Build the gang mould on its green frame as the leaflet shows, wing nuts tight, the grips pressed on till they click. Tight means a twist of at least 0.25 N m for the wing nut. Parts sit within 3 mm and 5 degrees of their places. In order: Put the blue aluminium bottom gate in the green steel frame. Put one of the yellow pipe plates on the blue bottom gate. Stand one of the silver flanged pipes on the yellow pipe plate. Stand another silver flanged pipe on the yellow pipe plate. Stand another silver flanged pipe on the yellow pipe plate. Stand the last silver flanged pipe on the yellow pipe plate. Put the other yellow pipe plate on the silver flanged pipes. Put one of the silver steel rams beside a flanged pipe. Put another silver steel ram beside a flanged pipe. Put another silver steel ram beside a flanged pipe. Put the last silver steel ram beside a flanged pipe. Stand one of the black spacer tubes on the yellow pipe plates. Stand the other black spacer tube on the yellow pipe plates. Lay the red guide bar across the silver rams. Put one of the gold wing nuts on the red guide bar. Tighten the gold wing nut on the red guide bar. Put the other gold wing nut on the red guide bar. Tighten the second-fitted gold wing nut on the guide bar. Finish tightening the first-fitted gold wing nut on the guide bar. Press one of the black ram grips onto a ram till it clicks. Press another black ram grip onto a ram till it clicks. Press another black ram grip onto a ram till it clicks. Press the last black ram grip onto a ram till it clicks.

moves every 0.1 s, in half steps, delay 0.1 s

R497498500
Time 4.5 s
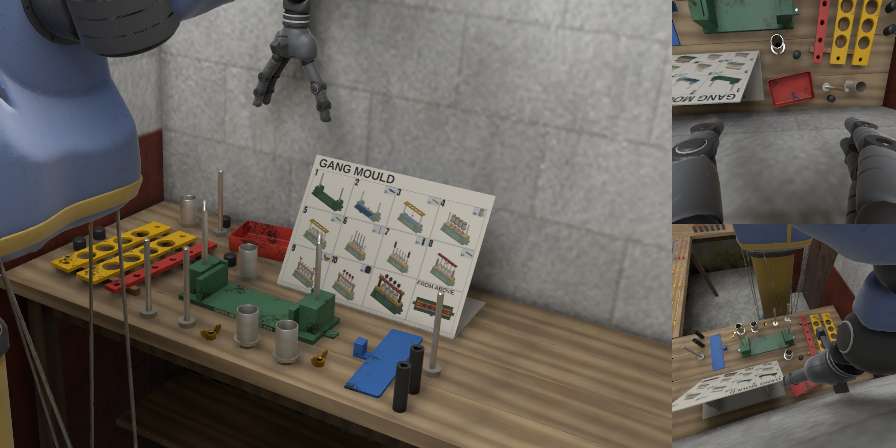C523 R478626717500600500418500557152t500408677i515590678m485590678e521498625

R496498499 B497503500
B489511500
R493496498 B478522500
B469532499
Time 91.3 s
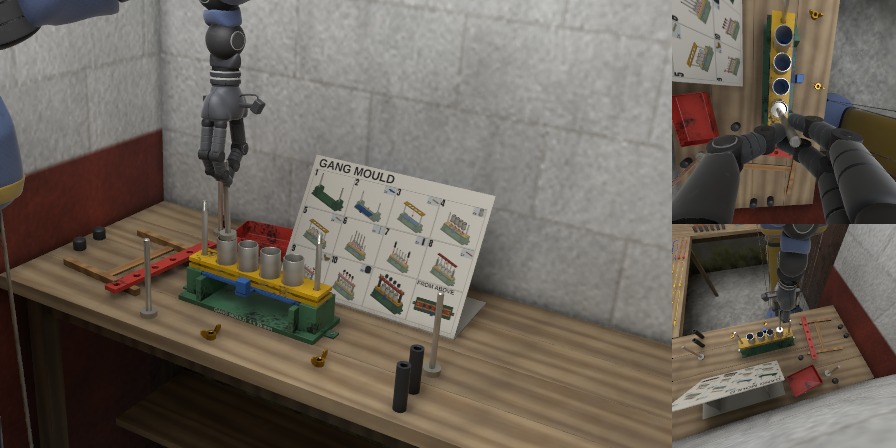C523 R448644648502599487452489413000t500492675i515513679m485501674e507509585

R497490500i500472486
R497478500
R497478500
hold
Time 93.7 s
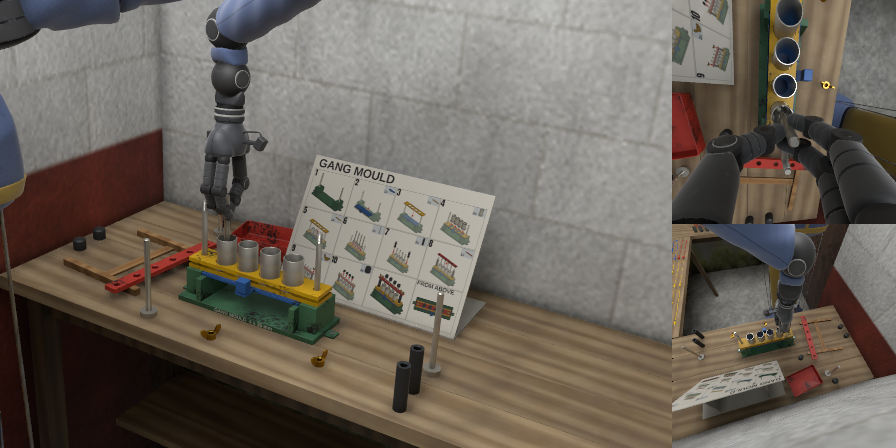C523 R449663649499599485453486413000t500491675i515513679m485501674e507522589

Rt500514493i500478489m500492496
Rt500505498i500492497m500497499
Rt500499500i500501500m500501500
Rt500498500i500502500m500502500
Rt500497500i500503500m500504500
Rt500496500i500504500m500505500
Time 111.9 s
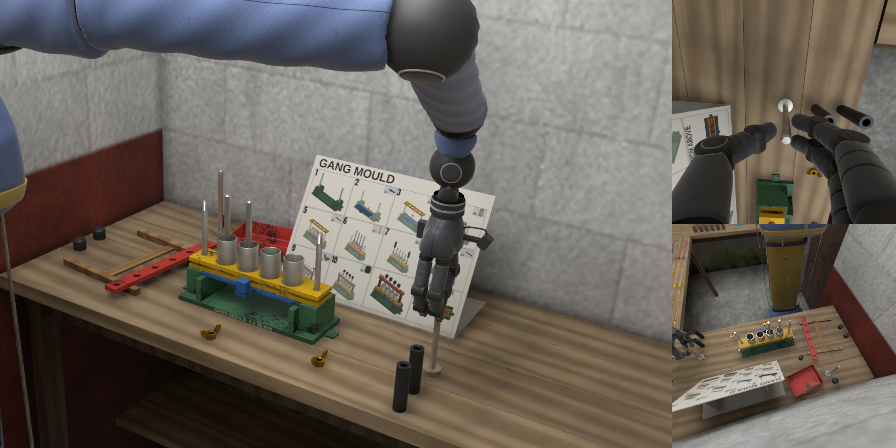C523 R552679588500600500453500412016t500480677i515518678m485519678e523540496

Rt500505500i500494500m500495500
Rt500505500i500494500m500495500
Rt500505500i500499499m500495500
Rt500499500m500495500
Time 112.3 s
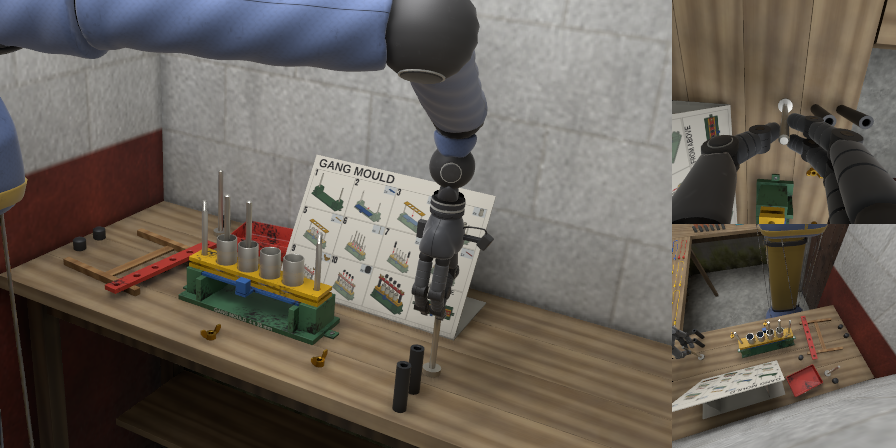C523 R552679588500600500453500412005t500485677i515513679m485513678e523540496

Ri500499499m500495500
Rt500506498i500493498m500497499
Rt500517493i500486495m500491495
Rt500526487i500479491m500485491
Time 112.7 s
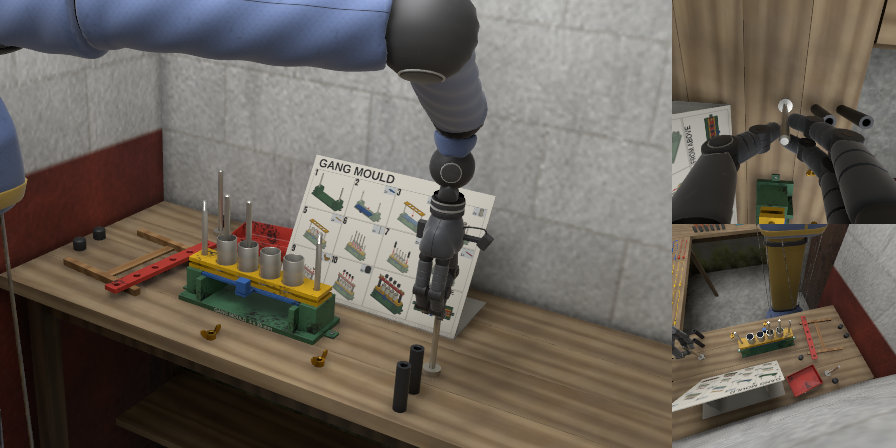C523 R552679588500600500453500412002t500485677i515513678m485508678e523540496

Rt500525486i500476489m500485492
Rt500523487
Ri500475488
Rt500522488
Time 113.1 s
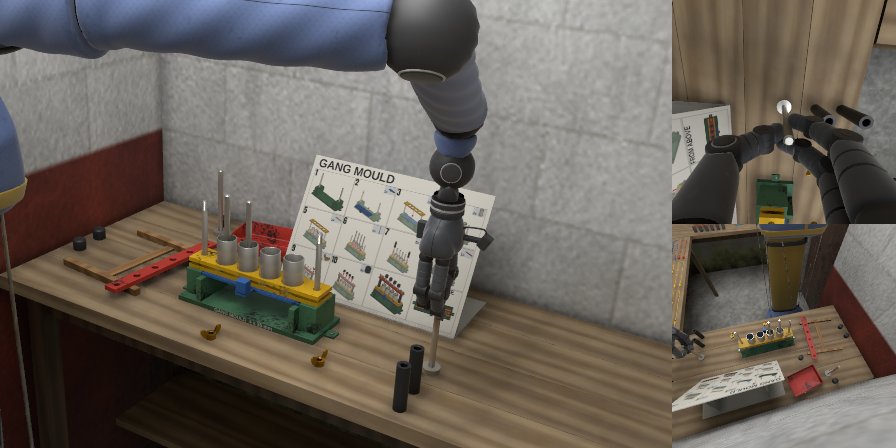C523 R552679588500600500453500412000t500490675i515513679m485501673e523540496

hold
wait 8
R490478498
R480460500
R450442504
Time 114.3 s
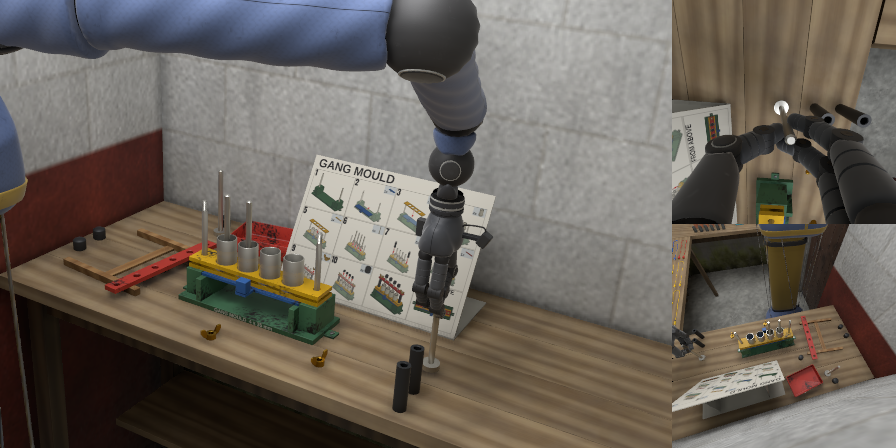C523 R551677588500600500453500412000t500491675i515513679m485500673e523539496

R421434505497500500500
R402432511494500500500
R395436518t500521489i500474488e501476513
R394440525496500501500
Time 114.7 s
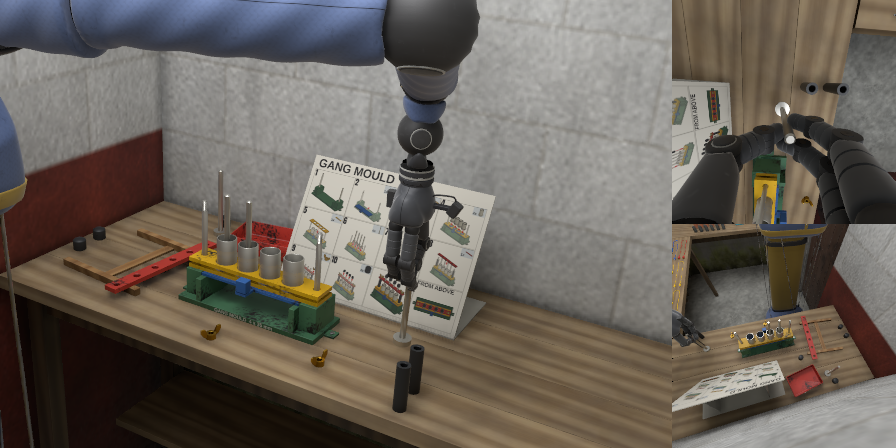C523 R535664589501600499453499412000t500491675i515513679m485500673e522536491

R394442531496500501500
R393444537494500500500
R395444544493500501500e509474567
R397448552e507468579
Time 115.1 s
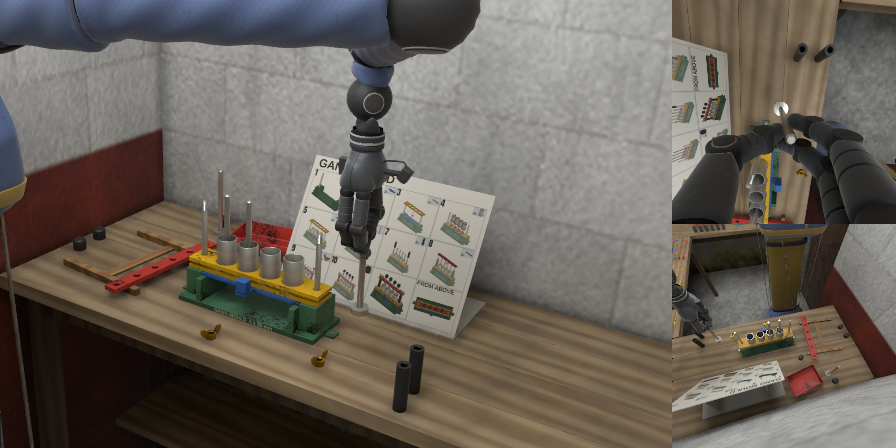C523 R514653596502600496453498412000t500490675i515513679m485500673e523532497

R400448561496500501500
R403450567496500501500
R407452574496500501500i500473486
R413458580493500501500e497470620
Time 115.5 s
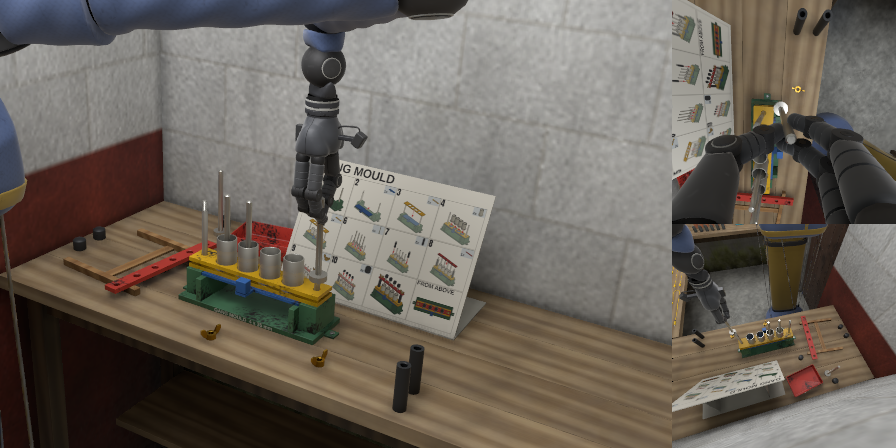C523 R494643608502600494453495412000t500491675i515513679m485500673e524525514

R418464585e490464624
R425472590496500501500e479444627
R431480587497500500500e472448623
R447494569497500500500e473462599
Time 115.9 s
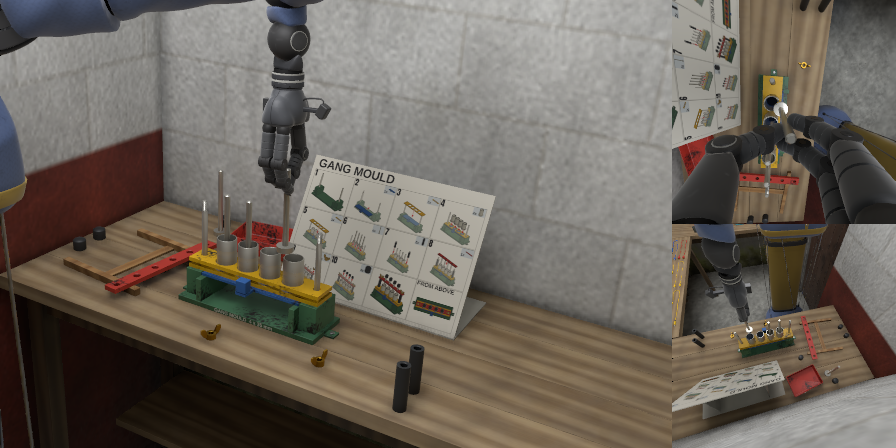C523 R478637626502599490453492412000t500490675i515513679m485500673e522516541

R465508548e478472569
R484516524e487488538
R491514508e496502516
R497508500
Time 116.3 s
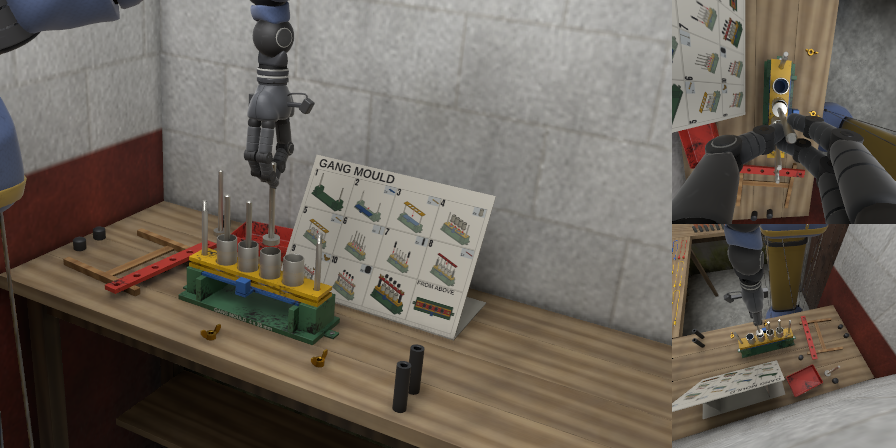C523 R472640635502599488453491412000t500490675i515513679m485500673e517509558

hold
hold
hold
R494496500
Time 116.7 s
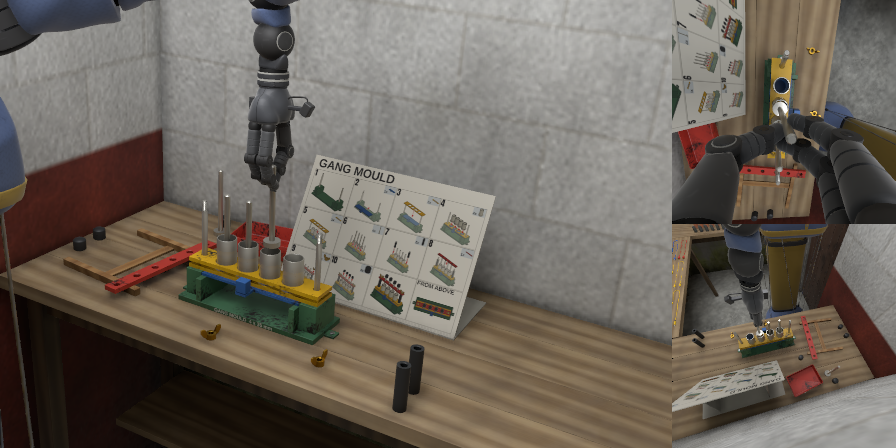C523 R472640635502599489453491412000t500490675i515513679m485500673e517509558

hold
R494496497
hold
Rt500520490i500472486
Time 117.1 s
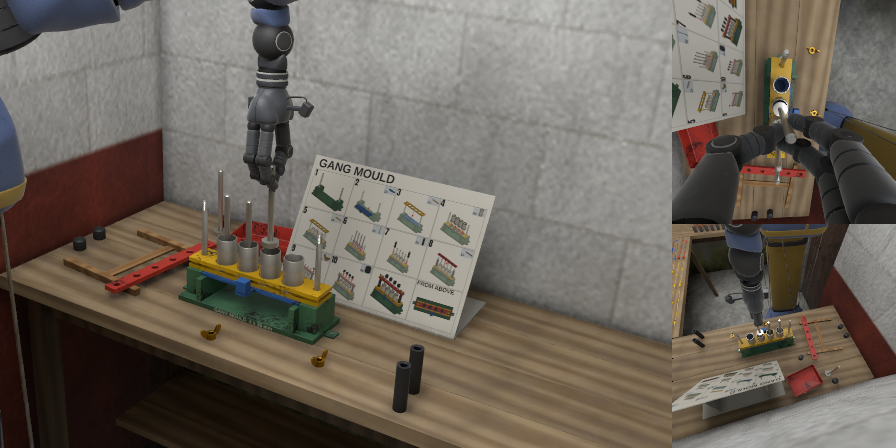C523 R472640635502599489453491412000t500490675i515513679m485500673e517509558

hold
R496496501
R496498501
R497504500499500499500
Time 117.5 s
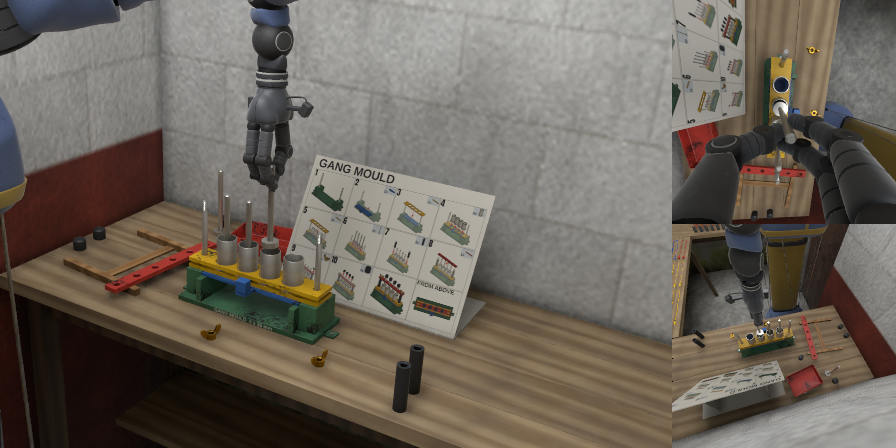C523 R472640635502599489453491412000t500490675i515513679m485500673e517509558

R497510500
R497518500
R497522500
R497514500
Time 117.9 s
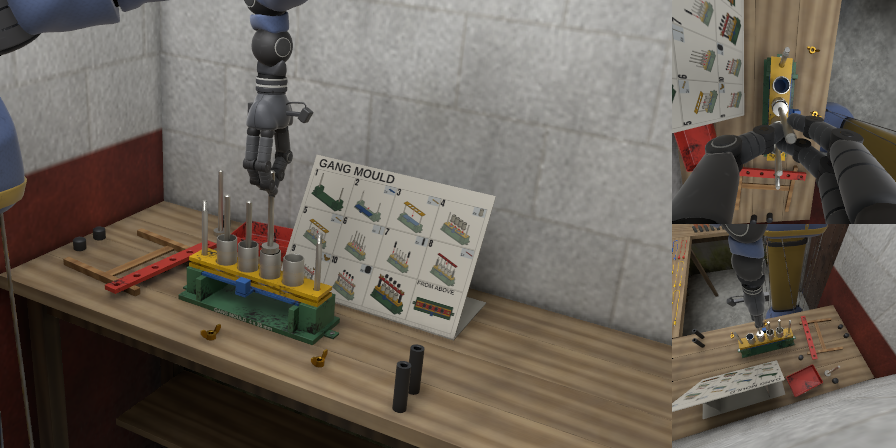C523 R472644635502599488453491412000t500490675i515513679m485500673e517511560

hold
hold
R496520499
R497544497
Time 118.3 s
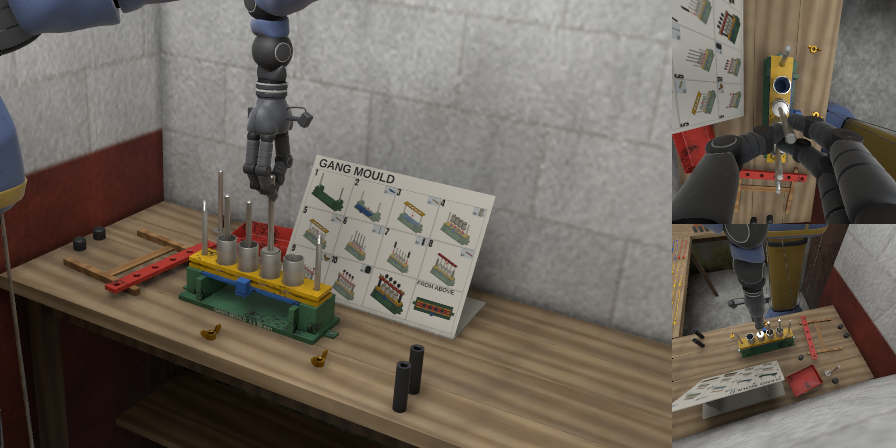C523 R472646636502599488453491412000t500490675i515513679m485500673e517512560

R497560497e504538513
R499558499e501534516
R499548499501500499500
R499534499i500471485
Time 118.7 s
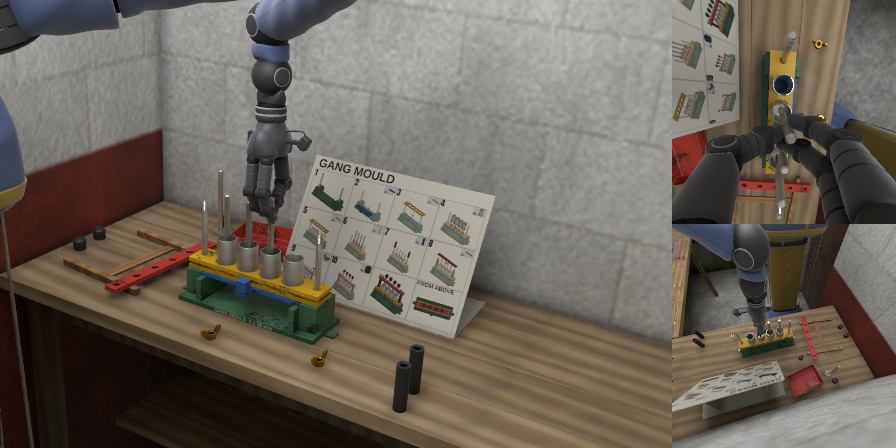C523 R472659635502599488453490412000t500490675i515513679m485500673e517519564

R496516499
hold
R496498499
hold
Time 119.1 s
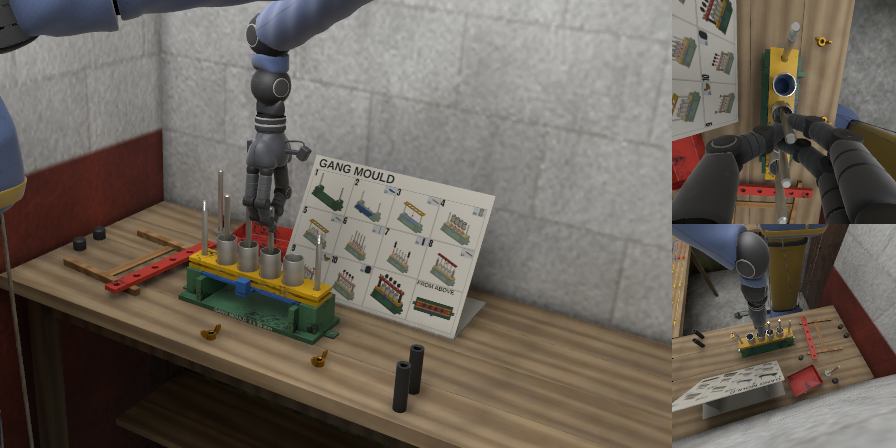C523 R472662635502599489453491412000t500490675i515513679m485500673e517522565

R497500500t500515493i500478489m500493496
Rt500505498i500492497m500498499
Rt500499500i500501500m500501500
Rt500498500i500502500m500502500
Rt500497500i500503500m500503500
Rt500496500i500503500m500504500
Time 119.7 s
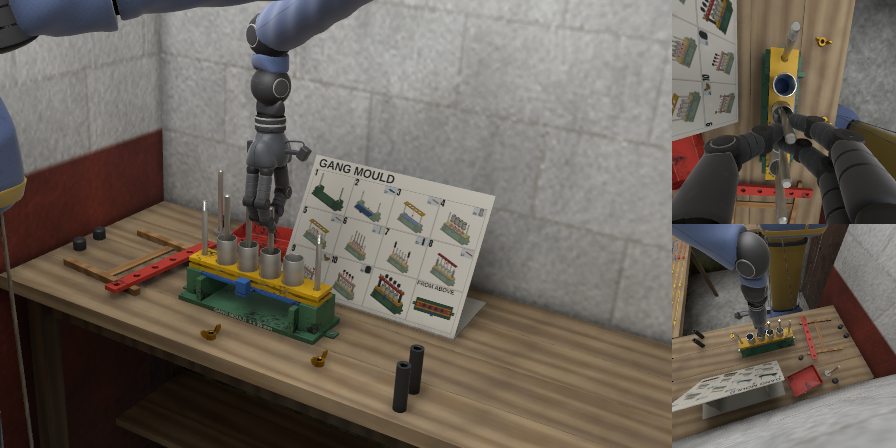C523 R472662635502599489453491412000t500488676i515516679m485502674e517522565

Rt500486500i500511499m500517502
Rt500486500i500511499m500519503
Rt500489501i500507500m500517504
Ri500502500m500510503
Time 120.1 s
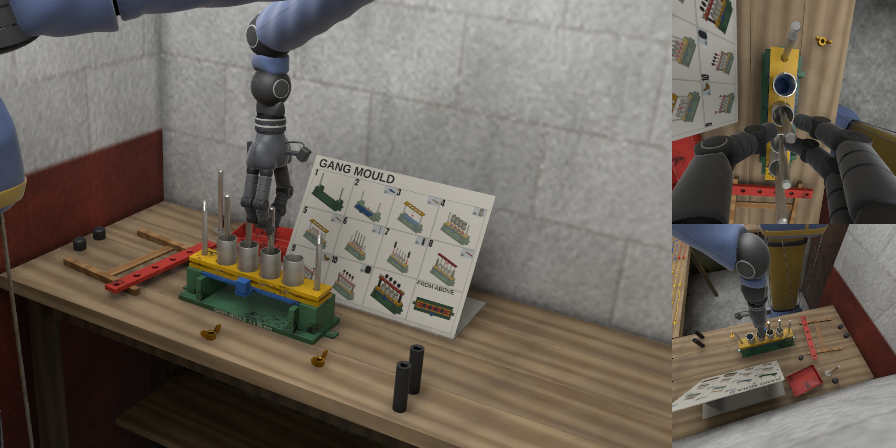C523 R472662635502599489453491412019t500477676i515524678m485514675e517522565

R497492500m500505502
R497464500m500503500
R497436500m500502500
R496426501
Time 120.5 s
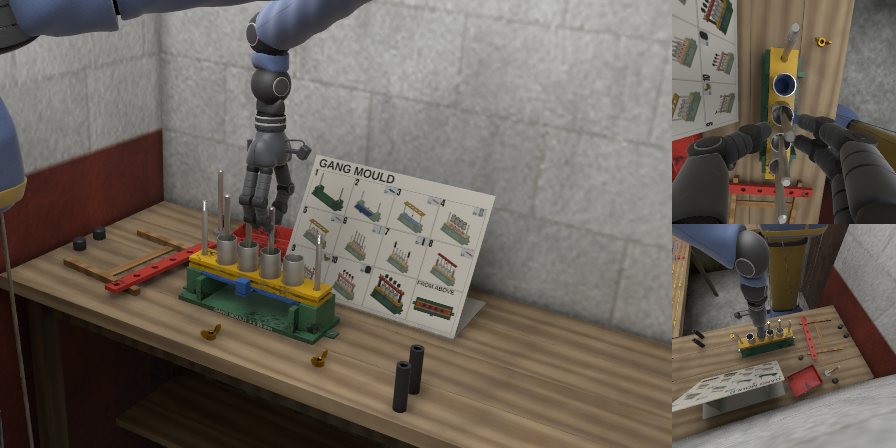C523 R472660635502599489453491412030t500473677i515526678m485524678e517521564

R493432507e496462490
R486448525500500500500e489468514
R478464546
R466480577500500500500
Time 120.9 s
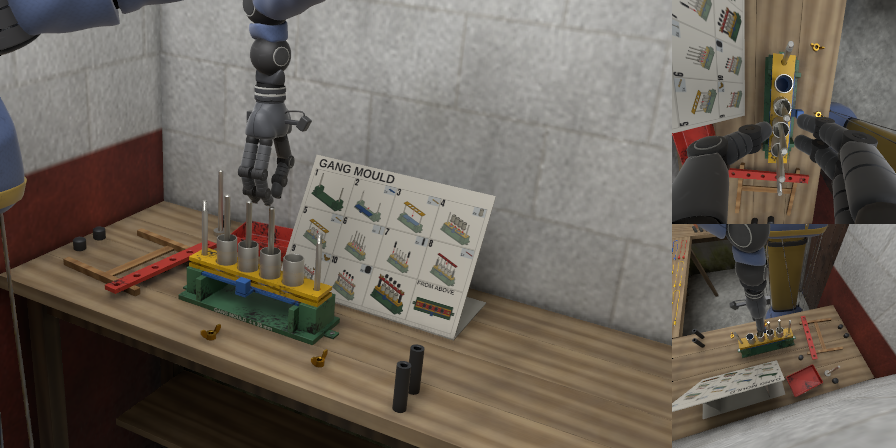C523 R471647637502599490453492412030t500473677i515526678m485525678e516513562

R458490603503500500500
R452500614504500501500e462508596
R450506615506500500500e459512596
R450512615506500500500e455518597
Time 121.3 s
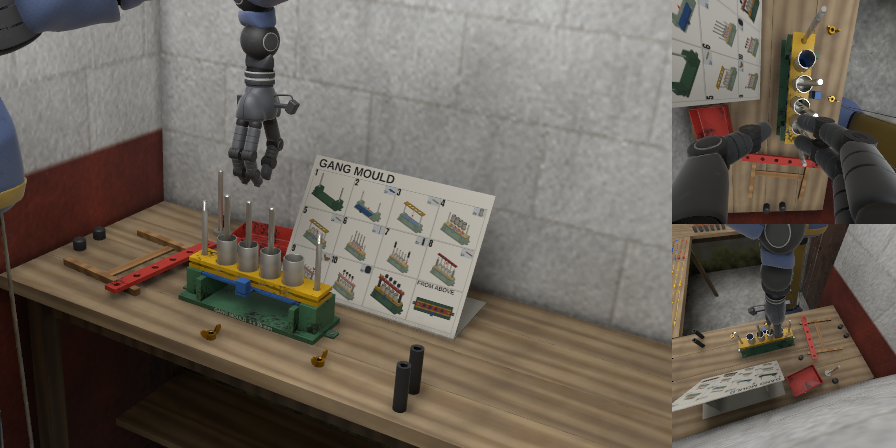C523 R464645657502600490453492412030t500473677i515526678m485525678e510512580

R449518614506500500500e452526594
R450520615507500502500e448530593
R452522614e447534588
R453522615506500500500e441534588
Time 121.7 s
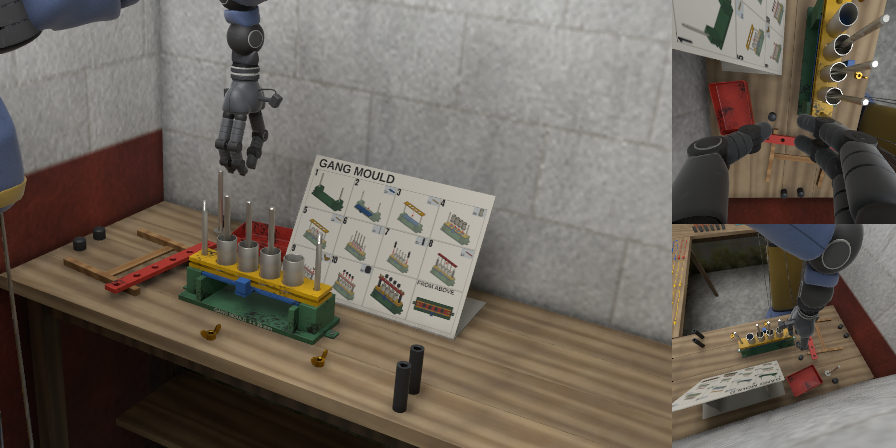C523 R454649681501600493453494412030t500473677i515526678m485525678e499516600

R452526614507500499500e440532581
R452526614508500500500
R453526613
R455528611506500500500
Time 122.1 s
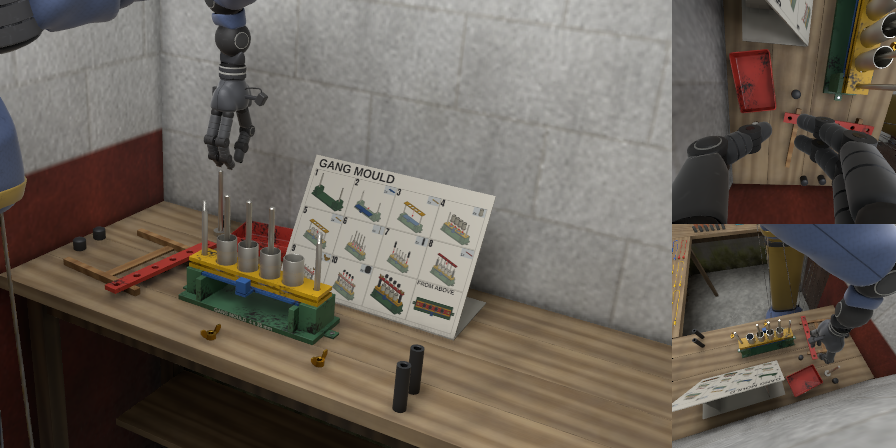C523 R444654706500600496453496412030t500473677i515526678m485525678e485522619

R455528608507500499500
R462524590507500499500
R472516566
R485508534
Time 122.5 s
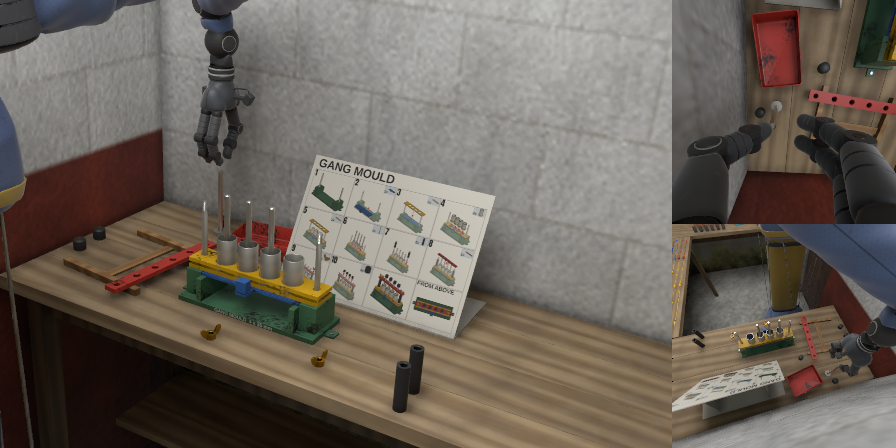C523 R435660728500600498453498412030t500473677i515526678m485525678e469530634

hold
hold
hold
hold
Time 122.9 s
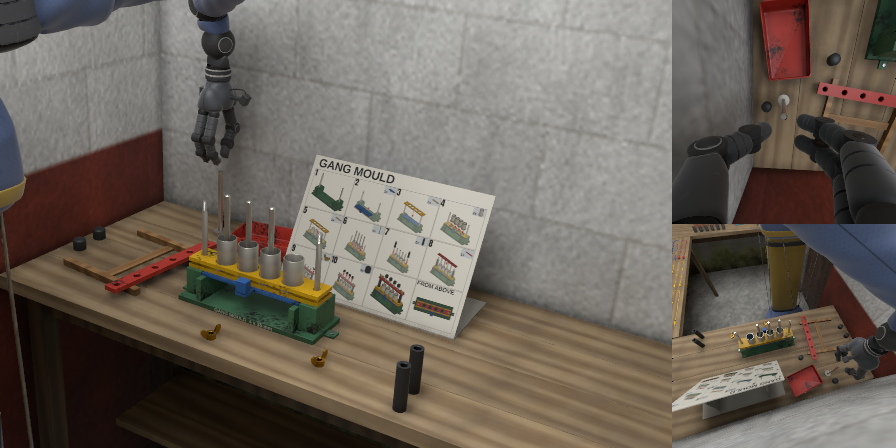C523 R434661732500600499453500412030t500473677i515526678m485525678e466532637

hold
R497498503
R499498501
hold
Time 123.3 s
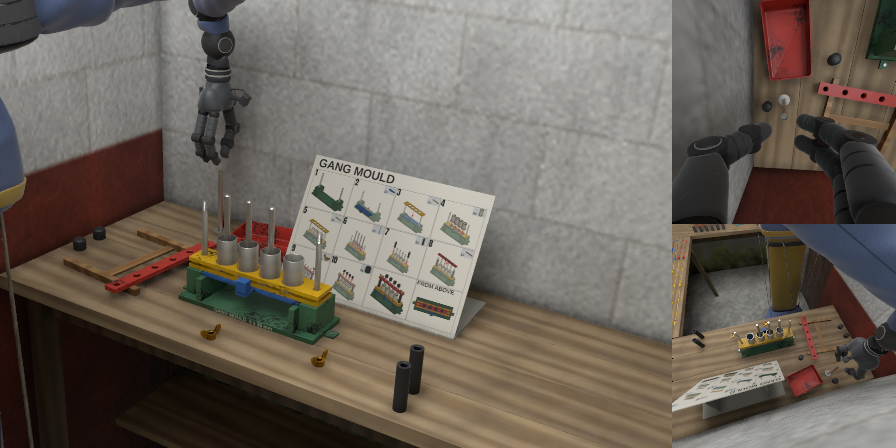C523 R433662732500600500453500412030t500473677i515526678m485525678e466532637

hold
hold
hold
R499524499e493518507
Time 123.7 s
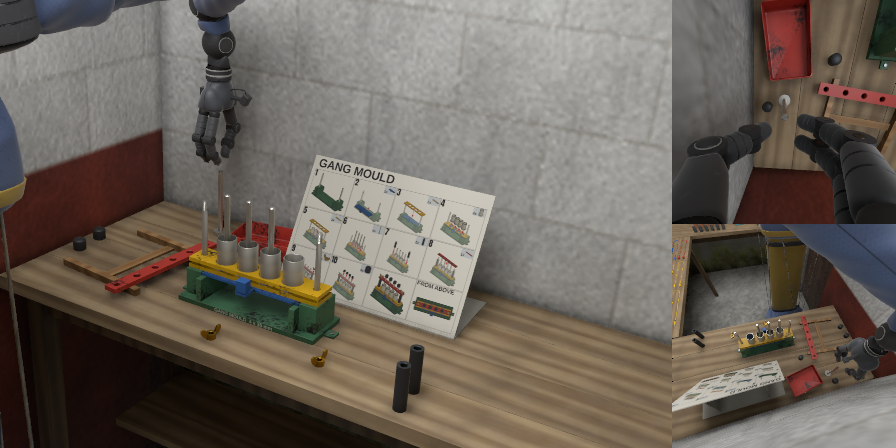C523 R434662732500600500453500412030t500473677i515526678m485525678e466532637

R499552499e494536508
R499568499500502500500e491552511
R497562500e490550510
R499550499e491540508
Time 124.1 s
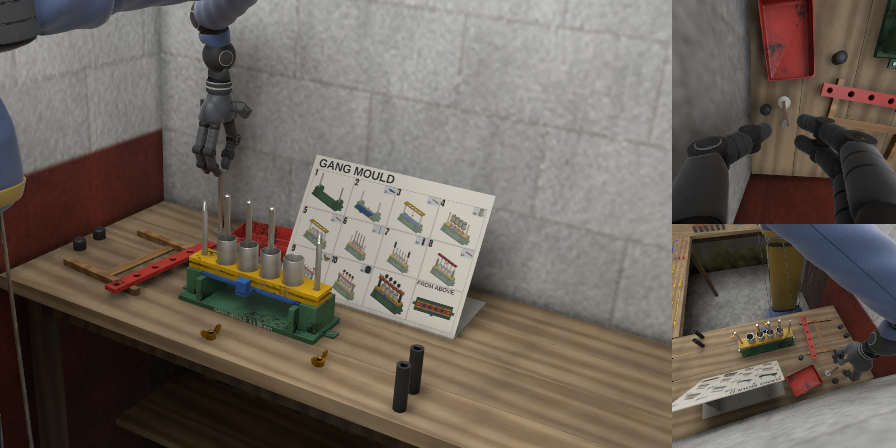C523 R434671732500600500452500412030t500473677i515526678m485525678e465537638

R499536496e491532506
R499514499503500500500e499516504
hold
hold
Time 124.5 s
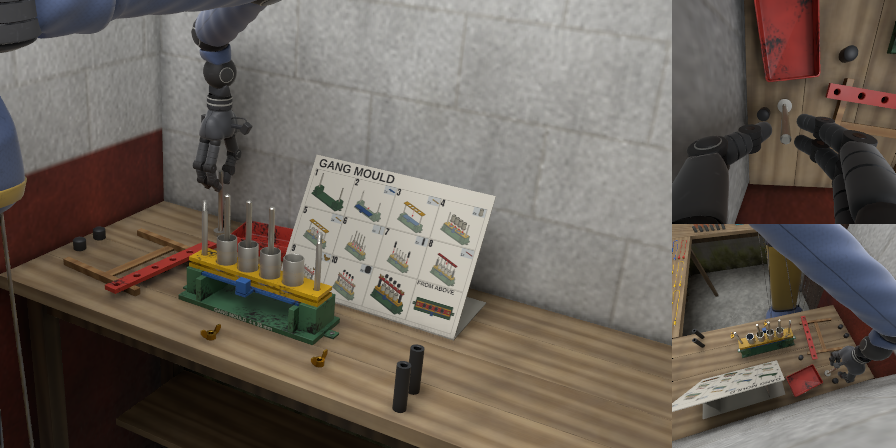C523 R434678732500600500452500412030t500473677i515526678m485525678e464542639

hold
R497498500
hold
Rt500505500i500494500m500495500
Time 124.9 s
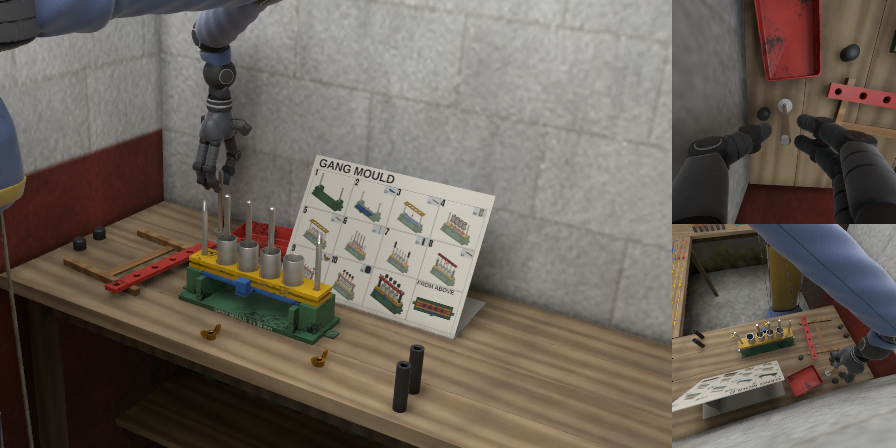C523 R434679732500600501452500412030t500473677i515526678m485525678e464543638

hold
R497496500t500505500
Rt500505500i500494500m500495500
Rt500505500i500494500m500495500
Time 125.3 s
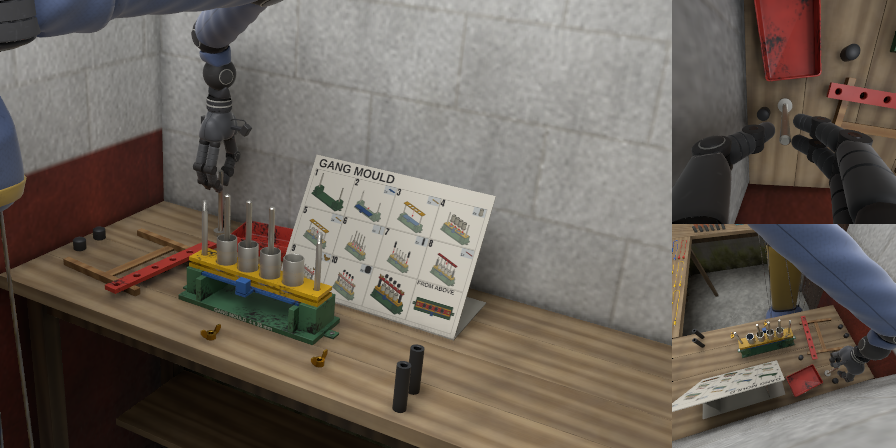C523 R434679732500600501452500412021t500477677i515521678m485521678e464543638

Rt500505500i500494500
Rt500505500i500494500m500495500
Rt500505500i500494500m500495500
Rt500505500i500494500m500495500
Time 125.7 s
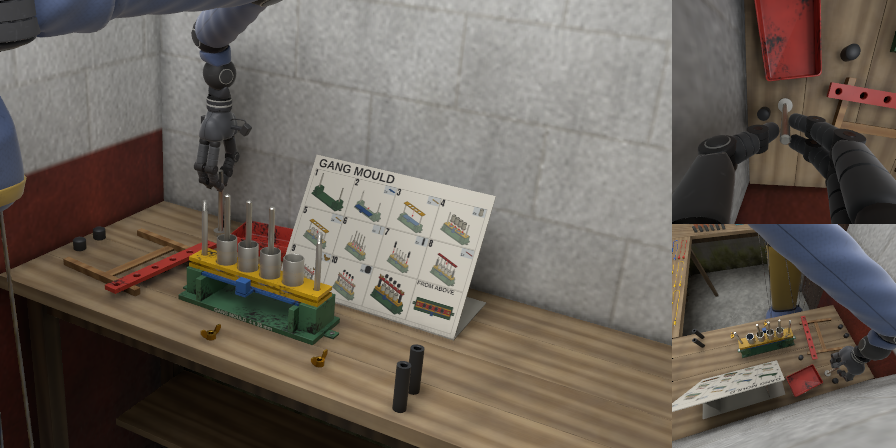C523 R434679732500600501452500412010t500483677i515515679m485516678e464543638

Rt500501500i500499499m500495500
Rm500495500
Rm500495500
Rt500507498i500493498m500497499
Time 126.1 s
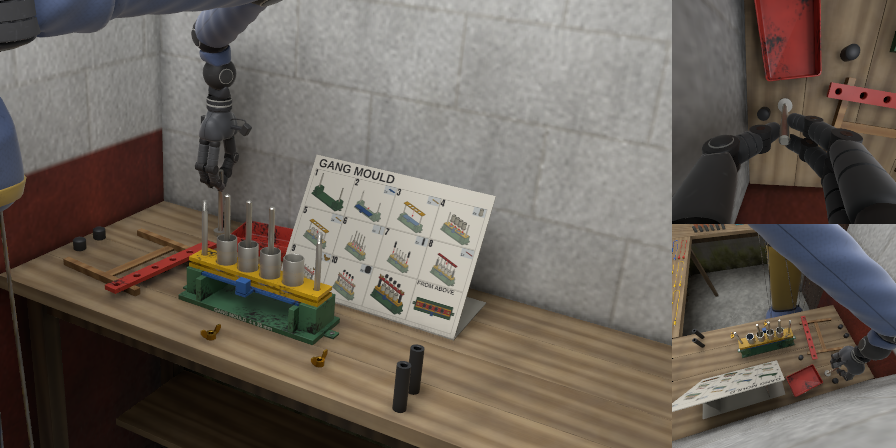C523 R434679732500600501452500412004t500485677i515513679m485510678e464543638

Rt500517493i500485495m500491495
Rt500525487i500478491m500485491
Rt500525486i500476489m500485492
Ri500475488
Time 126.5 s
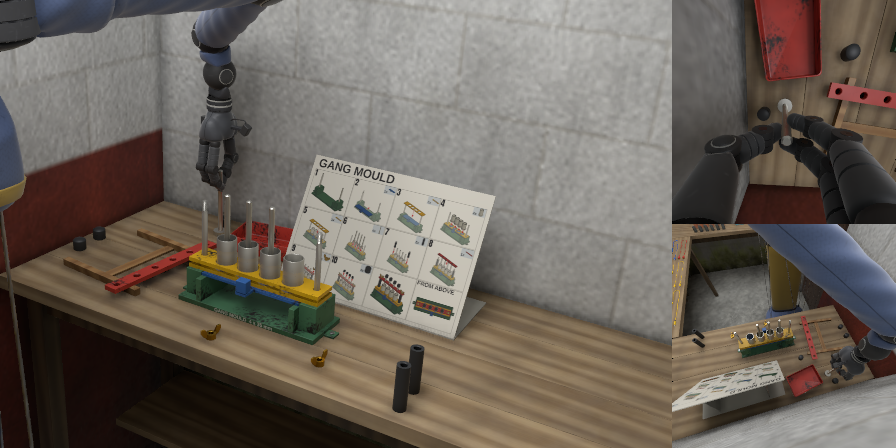C523 R434679732500600501452500412000t500489676i515513679m485502674e464543638

Rt500522488i500474488
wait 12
R497496497
hold
hold
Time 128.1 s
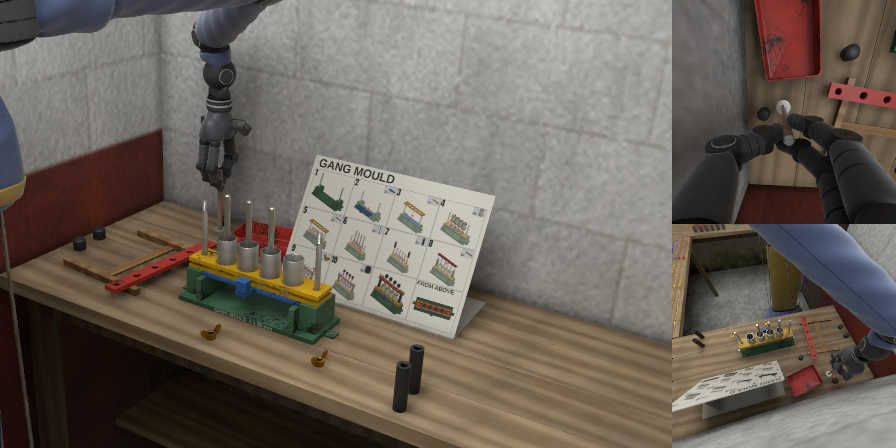C523 R434679732500600500452500412000t500490675i515513679m485500673e464543638

hold
R497474497
R502452490
R515428469499500499500
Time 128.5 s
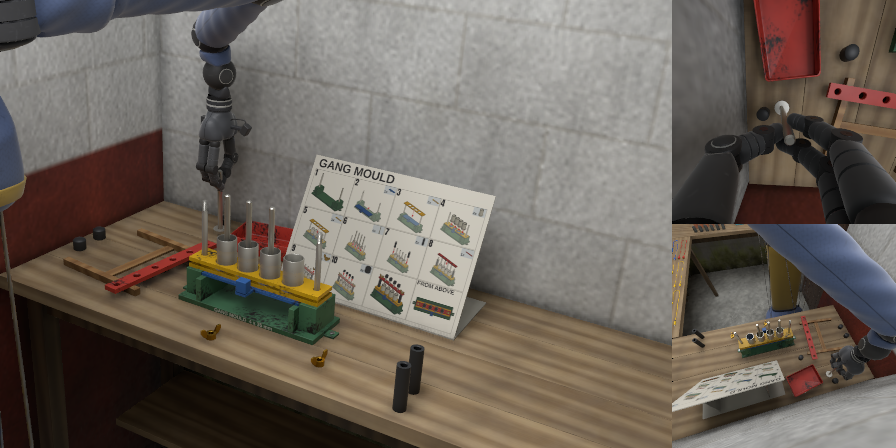C523 R434678732500600500452500412000t500490675i515513679m485500673e465542638

R528418442
R542416423497500500500
R549426410496500501500
R555440405494500500500e566452430
